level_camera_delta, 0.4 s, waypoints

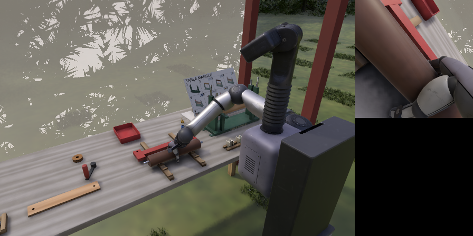R -39 756 1000, 0 100 1, -51 0 86, 61, tips 12 1 104, 17 74 105, 4 76 105, -11 76 102. Base. Camera 771, -1 47 88, 100 3 0

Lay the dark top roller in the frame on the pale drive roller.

R500500501500500500485t500507500i500491500m500492500r500492500 B500500500
